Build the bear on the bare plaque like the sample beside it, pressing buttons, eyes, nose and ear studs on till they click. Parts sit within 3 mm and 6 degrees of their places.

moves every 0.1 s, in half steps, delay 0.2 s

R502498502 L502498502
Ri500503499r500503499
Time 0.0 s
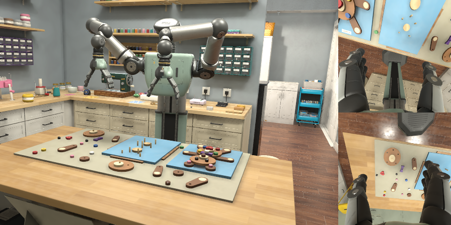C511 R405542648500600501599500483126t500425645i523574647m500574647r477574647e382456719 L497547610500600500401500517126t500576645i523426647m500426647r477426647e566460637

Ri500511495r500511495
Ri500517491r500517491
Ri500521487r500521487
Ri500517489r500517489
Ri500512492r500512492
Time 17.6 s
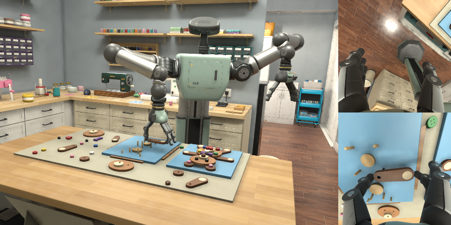C511 R491598579500600500593500463091t500443645i523581644m500551646r477581644e433498613 L651547616500600500401500486126t500576645i523426647m500426647r477426647e686471681

R500498502500500498500
R504502499
R504506499502500498500
R502506502
R500504502
R500506502
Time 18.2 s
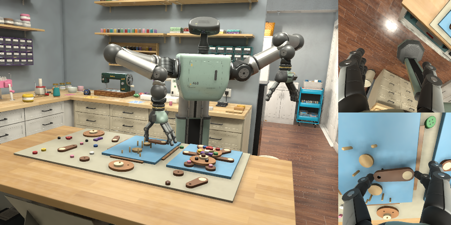C511 R492598579501600501593499463091t500443645i523581644m500551646r477581644e433498613 L651547616500600500401500486126t500576645i523426647m500426647r477426647e686471681

R500508502
R500508502
R500508502
R498508502
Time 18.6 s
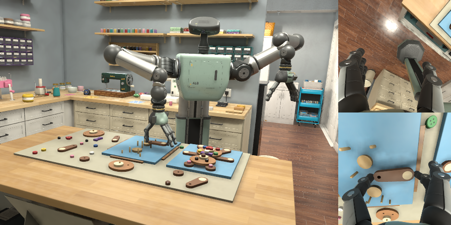C511 R492600579501600501593499463091t500443645i523581644m500551646r477581644e433499612 L651547616500600500401500486126t500576645i523426647m500426647r477426647e686471681

R498508500
R500510500
R500510502
R500508502
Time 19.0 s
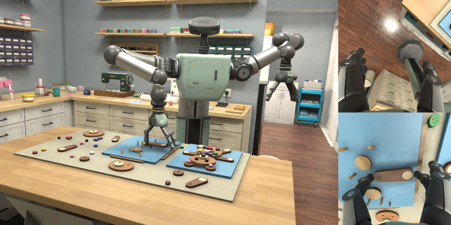C511 R492602579501600501593499463091t500443645i523581644m500551646r477581644e433500612 L651547616500600500401500486126t500576645i523426647m500426647r477426647e686471681

R500508502
R500508502
R500506502
R500504502
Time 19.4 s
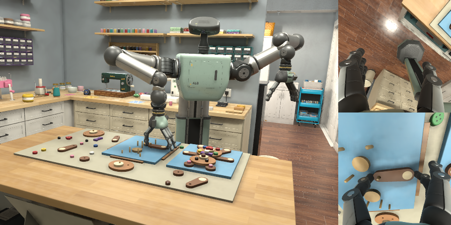C511 R492605579501600501593499463091t500443645i523581644m500551646r477581644e434501611 L651547616500600500401500486126t500576645i523426647m500426647r477426647e686471681

hold
hold
Rt500511501m500483500
R498502502t500502500m500497500
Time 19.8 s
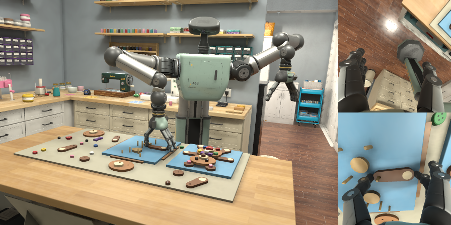C511 R492606579501600501593500463091t500443645i523581644m500551646r477581644e434502611 L651547616500600500401500486126t500576645i523426647m500426647r477426647e686471681

Rt500499500m500501500
R498500502
Rt500499500m500501500
R498496502
R498484502t500497501m500503500
R500470502498500500500t500496501m500503500
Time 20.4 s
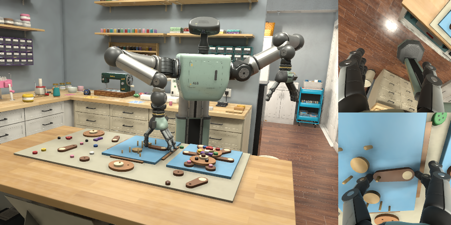C511 R492606579501600501593500463095t500441645i523581644m500554646r477581644e434502611 L651547616500600500401500486126t500576645i523426647m500426647r477426647e686471681

R500462502i500504498m500503500r500504498
R500464502498500502500i500512493m500505500r500512493
R500478502t500499500i500513492m500505500r500513492
Ri500511492r500511492
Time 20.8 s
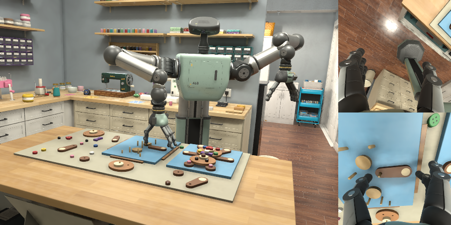C511 R492601579501600500593500463102t500437645i523581644m500556646r477581644e433500612 L651547616500600500401500486126t500576645i523426647m500426647r477426647e686471681

Ri500509493r500509493
Rt500501500i500509493r500509493
Ri500507494r500507494
hold
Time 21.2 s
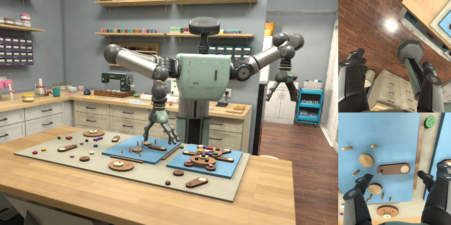C511 R492598579500600500593500463107t500436645i523595635m500561647r477595635e433499612 L651547616500600500401500486126t500576645i523426647m500426647r477426647e686471681

Ri500501499r500501499
hold
Ri500503498r500503498
Ri500504496r500504496
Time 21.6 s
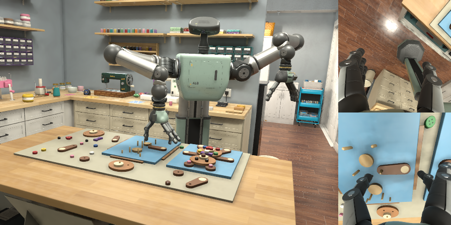C511 R492598579500600500593500463106t500437645i523599633m500561647r477599633e433499612 L651547616500600500401500486126t500576645i523426647m500426647r477426647e686471681

Ri500502498r500502498
Ri500502498r500502498
R496490499t500503499m500496500
R487476496t500506499m500493500e495488509
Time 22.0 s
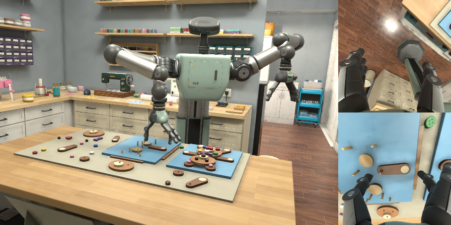C511 R492598579500600500593500463106t500437645i523602630m500561647r477602630e433499612 L651547616500600500401500486126t500576645i523426647m500426647r477426647e686471681

R466470487500502500500t500509500m500490500e485488521
R435474472500504500500t500510500m500489500e473496533
R411484459500506500500t500508500m500488500e469508535
R395492452500508500500t500507500m500488500e474512530
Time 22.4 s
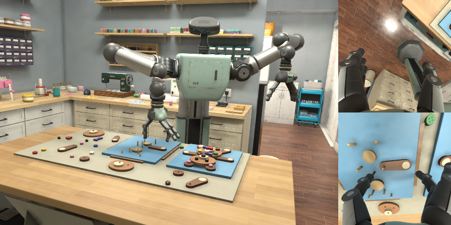C511 R489594577500600500593500462095t500442645i523603629m500555646r477603629e431497615 L651547616500600500401500486126t500576645i523426647m500426647r477426647e686471681

R389498449500510500500t500506500m500488500e480510525
R386498447498512500500t500507500m500495500e485512519
R389498449498512502500t500508500m500495500e491508509
R389498449498510502500t500509500m500496500e502500498
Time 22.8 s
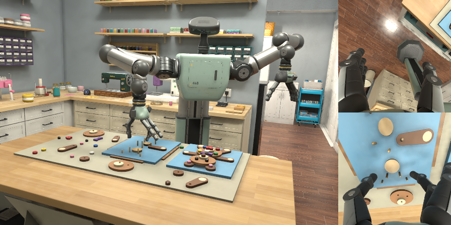C511 R467592567501600501590500457073t500450645i523603629m500541646r477603629e425499623 L651547616500600500401500486126t500576645i523426647m500426647r477426647e686471681

R389498449498510502500t500509500
R388498447498510500500t500499500m500496500
R391504448500510500500t500505499i500497503m500488498r500497503
R395510452500508502500t500502500i500500501m500499500r500500501
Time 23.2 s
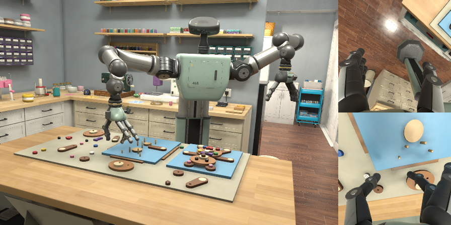C511 R442592555501600500586499450060t500459645i523603629m500536646r477603629e424500623 L651547616500600500401500486126t500576645i523426647m500426647r477426647e686471681

R412520457498506502500t500504500m500497500
R434534468i500501499m500506501r500501499
R461540484t500502500
R485540494
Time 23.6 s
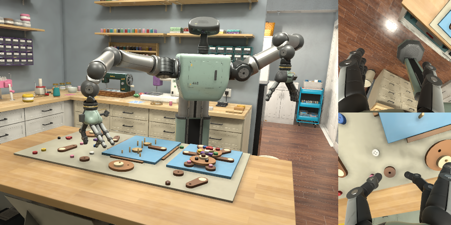C511 R420595544501600500583499444052t500462645i523602630m500531646r477602630e430503614 L650547616500600500401500486126t500576645i523426647m500426647r477426647e686471681

R498528500
hold
hold
hold
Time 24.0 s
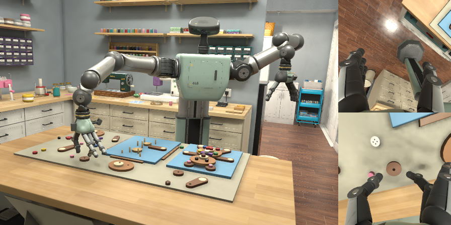C511 R414603541501600500583499444054t500463645i523601630m500535647r477601630e434508610 L650547616500600500401500486126t500576645i523426647m500426647r477426647e686471681

hold
hold
R502498502
hold
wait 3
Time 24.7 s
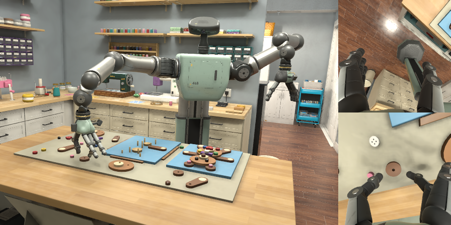C511 R415603541501600500583499444054t500463645i523601630m500535647r477601630e434508610 L650547616500600500401500486126t500576645i523426647m500426647r477426647e686471681

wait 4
R501498504
R501502508500502500500
R502506510
R502508510
R501508506
R502508502
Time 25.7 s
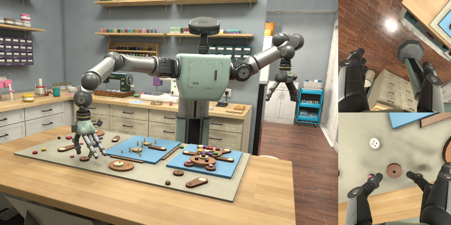C511 R415605542501600500582499443054t500463645i523601630m500535647r477601630e433508611 L651547616500600500401500486126t500576645i523426647m500426647r477426647e686471681

R502506502e501516496
R502506502e503516495
R499508504e505514495
R500506502e503510495
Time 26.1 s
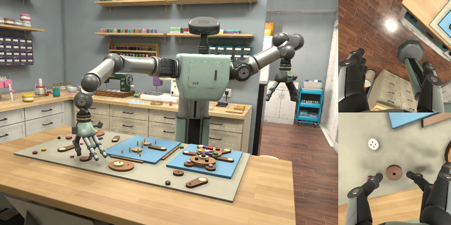C511 R415607542501600500582499443054t500463645i523601630m500535647r477601630e432510611 L651547616500600500401500486126t500576645i523426647m500426647r477426647e686471681

R501506504e503506495
R502506502
R502508502
R500498502 L500498502
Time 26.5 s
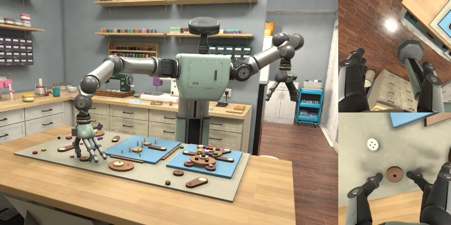C511 R415609543501600500582499443054t500463645i523601630m500535647r477601630e432512611 L650546616500600500401500486126t500576645i523426647m500426647r477426647e686471681

L500496500
R500498502
hold
hold
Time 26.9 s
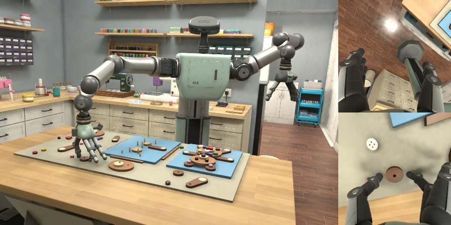C511 R415609542500600500582500443054t500463645i523601630m500535647r477601630e433512610 L651546616500600500401500486126t500576645i523426647m500426647r477426647e686470681

hold
Rm500499500
Rt500504500m500496500
Rt500505500m500495500
Rm500495500
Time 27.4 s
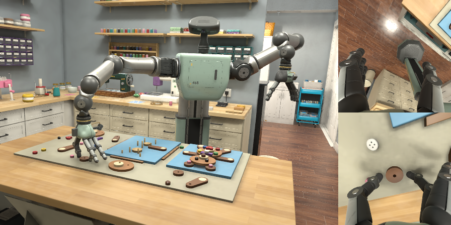C511 R415609542500600500582500443054t500463645i523601630m500535647r477601630e432512611 L651546616500600500401500486126t500576645i523426647m500426647r477426647e686470681

Rt500505500m500495500
Rt500505500m500495500
Rt500505500m500495500
Rt500505500m500495500
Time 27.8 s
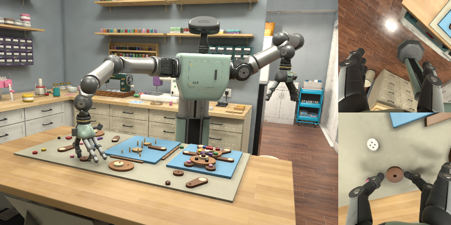C511 R415609543500600500582500443045t500467645i523601630m500529647r477601630e432512611 L651546616500600500401500486126t500576645i523426647m500426647r477426647e686470681

Rt500505500m500495500
Rt500505500m500495500
Rt500502499m500498499
Rt500508498i500499500m500489497r500499500
Rt500514496i500496503m500480493r500496503
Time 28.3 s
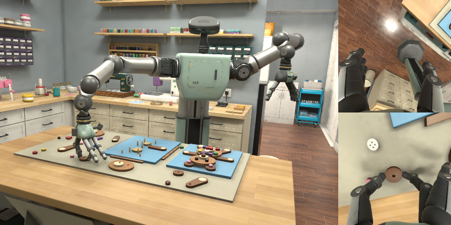C511 R415609543500600500582500443036t500470645i523601630m500524647r477601630e432512611 L651546616500600500401500486126t500576645i523426647m500426647r477426647e686470681

Rt500517495i500494505m500476491r500494505
Ri500494504r500494504
R500496502t500518495i500496503m500477491r500496503
R500494502i500497502r500497502
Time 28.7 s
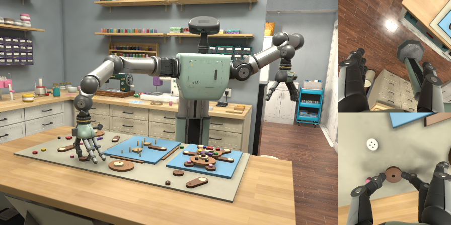C511 R415609542500600500582500443033t500471645i523594636m500522646r477594636e433512611 L651546616500600500401500486126t500576645i523426647m500426647r477426647e686470681

R503482504
R503466504
R520452511500504500500i500501499m500476491r500501499
R544448523500510500500
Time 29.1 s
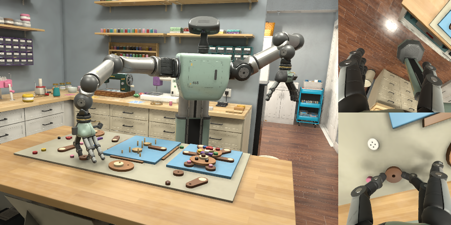C511 R415606542501600500582499443033t500472645i523588641m500522646r477588641e432511611 L651546616500600500401500486126t500576645i523426647m500426647r477426647e686470681

R572458535500520500500
R594474544500530500500
R602488547502536500500e478498530
R602496547502538500500e490492516
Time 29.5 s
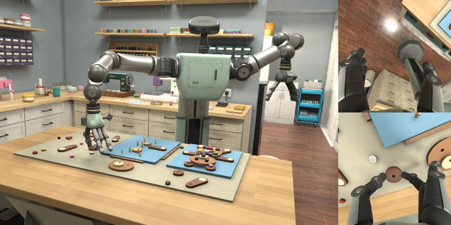C511 R426597548500600499576500435033t500472645i523585643m500522646r477585643e427507618 L650546616500600500401500486126t500576645i523426647m500426647r477426647e686470681

R589502541502532500500e497490507
R574506535500526498500e500492502
R553510526500518498500e502500498
R531516515502510498500
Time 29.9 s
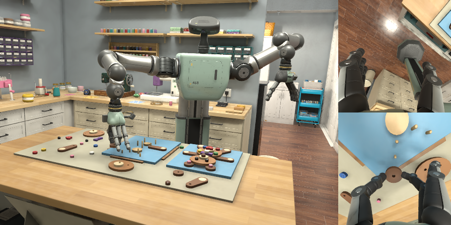C511 R447597557499600500557500418033t500472645i523585643m500522646r477585643e423506623 L651546616500600500401500486126t500576645i523426647m500426647r477426647e686470681

R515514508502506498500
hold
hold
R499498504
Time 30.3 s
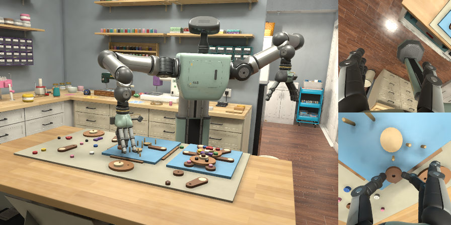C511 R453600559500600500550500414033t500472645i523585643m500522646r477585643e423506623 L651546616500600500401500486126t500576645i523426647m500426647r477426647e686470681

hold
R500498502
hold
hold
hold
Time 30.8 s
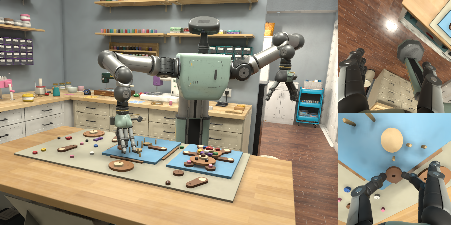C511 R453600560500600500551500414033t500472645i523585643m500522646r477585643e423506623 L651546616500600500401500486126t500576645i523426647m500426647r477426647e686470681

hold
R500500502
R500504502
R500506502
R500506502
R500504502
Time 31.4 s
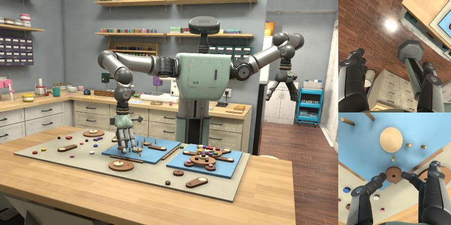C511 R453601559500600500551500414033t500472645i523585643m500522646r477585643e423507623 L651546616500600500401500486126t500576645i523426647m500426647r477426647e686470681

R500506502
R500506502
R500508502
R500508502
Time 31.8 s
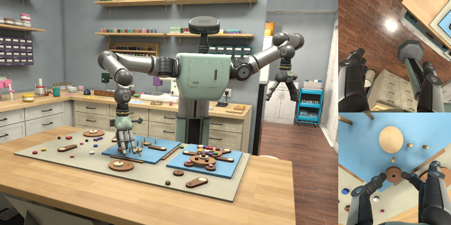C511 R453602560500600500551500414033t500472645i523585643m500522646r477585643e423507622 L651546616500600500401500486126t500576645i523426647m500426647r477426647e686470681

R500508502
R500508502
R500508502
hold
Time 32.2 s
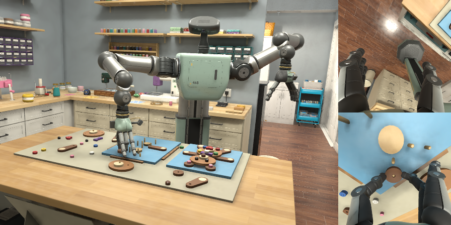C511 R453604560500600500551500414033t500472645i523585643m500522646r477585643e423508622 L651546616500600500401500486126t500576645i523426647m500426647r477426647e686470681

R500500502
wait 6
R500500500t500512497i500503498m500483494r500503498
Rt500503499i500501499m500495499r500501499
Rt500499500i500501500m500501500r500501500
hold
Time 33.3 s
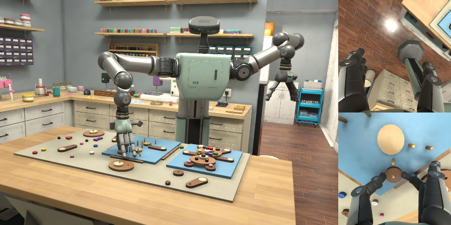C511 R453606560500600500551500414033t500472645i523585643m500522646r477585643e424508622 L651546616500600500401500486126t500576645i523426647m500426647r477426647e686470681

R498498502i500502499m500501500r500502499
R498494502t500499500
R502478502t500497500i500504498m500504500r500504498
R510460496498496500500t500492500i500508494m500510500r500508494
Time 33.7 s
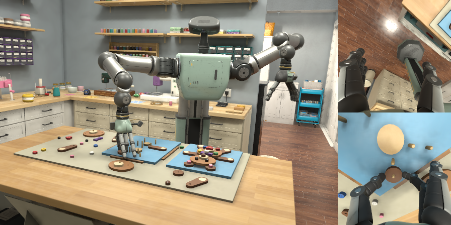C511 R453606559500600500551500414037t500470645i523584643m500524647r477584643e424508622 L651546616500600500401500486126t500576645i523426647m500426647r477426647e686470681

R528456484500476502500t500492500i500506496m500511500r500506496
R548464468500454502500t500495500i500511492m500507500r500511492
R555476461500438500500t500499500e543472451
R553488463500426500500i500507495r500507495
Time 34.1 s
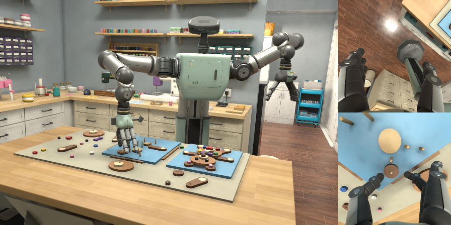C511 R456598557500600500561500421052t500464645i523588640m500533647r477588640e427505618 L650546616500600500401500486126t500576645i523426647m500426647r477426647e686470681

R547494466500422502500i500509492r500509492
R544496471500422500500i500507494r500507494
R540496473498424500500i500507494r500507494
R538498474498424500500i500506494r500506494
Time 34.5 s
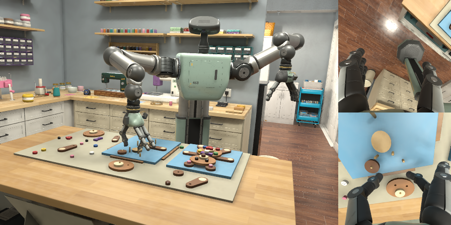C511 R467596549499600500591501458053t500463645i523596635m500534647r477596635e434501611 L651546616500600500401500486126t500576645i523426647m500426647r477426647e686470681

R538500472500422500500i500504496r500504496e547484464
R538500474500424500500
R538496474498424500500i500504497r500504497 L500500502
R535498476498422500500i500504496r500504496
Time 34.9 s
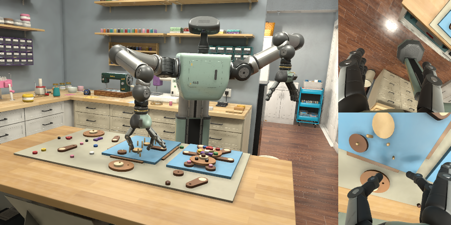C511 R475596543500600501599500515053t500464645i523600631m500534647r477600631e442499604 L651546616500600500401500486126t500576645i523426647m500426647r477426647e686470681

R535498476498422500500i500503497r500503497
R535498476500422500500i500501499r500501499
R536498474500422500500
R536498474498422500500e547502475
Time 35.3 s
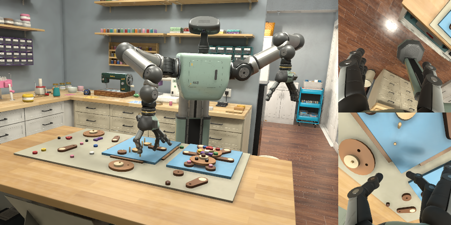C511 R484596537500600500574500568053t500464645i523603629m500534647r477603629e451496598 L651546616500600500401500486126t500576645i523426647m500426647r477426647e686470681

R536500474498422500500e545506477
R536500474498424500500e547510476
R538498474500422500500e553508478
R538498474500422500500e555512477
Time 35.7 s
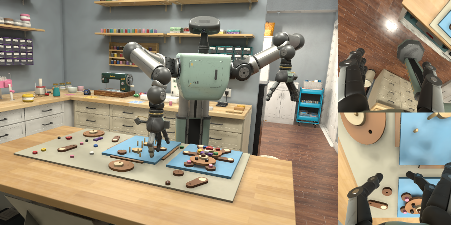C511 R492596530500600500524500597053t500464645i523603629m500534647r477603629e461496593 L651547616500600500401500486126t500576645i523426647m500426647r477426647e686470681

R540498471498422500500e557512479
R540500471498424500500e558514481
R544502469498422500500e572518479
R547504466498424500500e580528479
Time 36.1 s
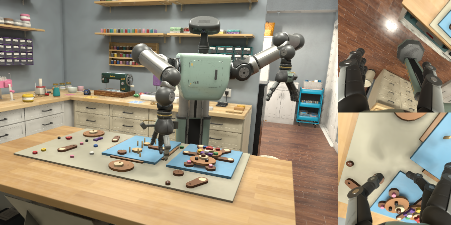C511 R502596523500600500459500591053t500464645i523603629m500534647r477603629e475498588 L651547616500600500401500486126t500576645i523426647m500426647r477426647e686470681

R549514466500428500500e588536482
R545520467500438500500e597548487
R531526477498462500500
R513530494
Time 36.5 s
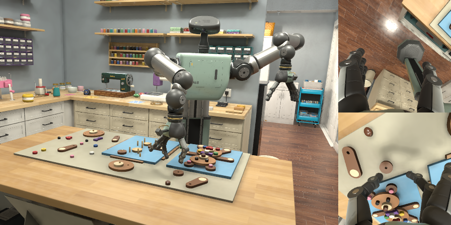C511 R511598516500600501420500560053t500464645i523603629m500534647r477603629e488503585 L651547616500600500401500486126t500576645i523426647m500426647r477426647e687470681

R498520502
hold
hold
hold
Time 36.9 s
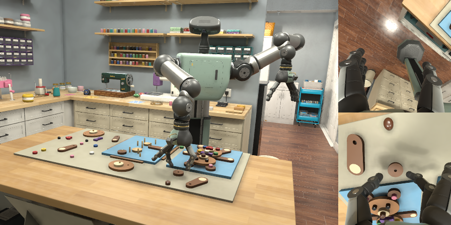C511 R516603513500600500411500546053t500464645i523603629m500534647r477603629e497509584 L651547616500600500401500486126t500576645i523426647m500426647r477426647e687470681

hold
hold
hold
R495498505
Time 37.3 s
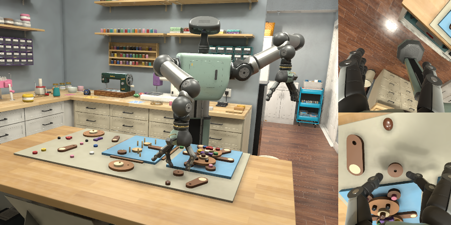C511 R515603513500600500411500546053t500464645i523603629m500534647r477603629e496509584 L651547616500600500401500486126t500576645i523426647m500426647r477426647e687470681

hold
hold
R499500504
hold
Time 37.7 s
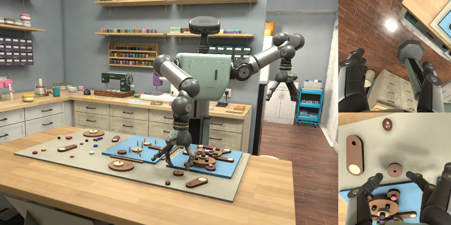C511 R515603513500600500411500546053t500464645i523603629m500534647r477603629e496509584 L651547616500600500401500486126t500576645i523426647m500426647r477426647e687470681

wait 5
R497506505
R496512503
R496516503500502500500
R496516503
R499514504
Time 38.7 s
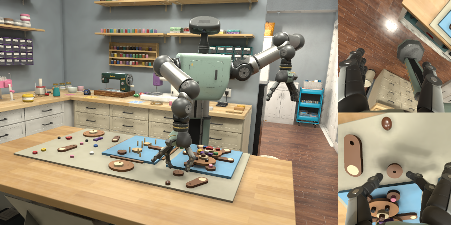C511 R515605513500600500411500546053t500464645i523603629m500534647r477603629e496510584 L651547616500600500401500486126t500576645i523426647m500426647r477426647e687470681

R499510504
R499508504
hold
R499502504
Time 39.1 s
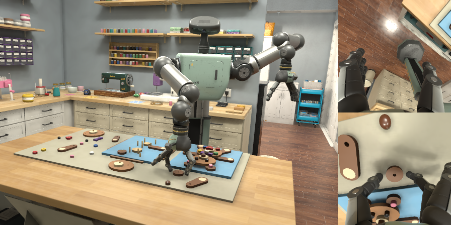C511 R515608513500600500412500547053t500464645i523603629m500534647r477603629e497512584 L651547616500600500401500486126t500576645i523426647m500426647r477426647e687470681

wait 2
Rt500503500m500497500
R497502505t500505500m500495500
hold
Rt500505500
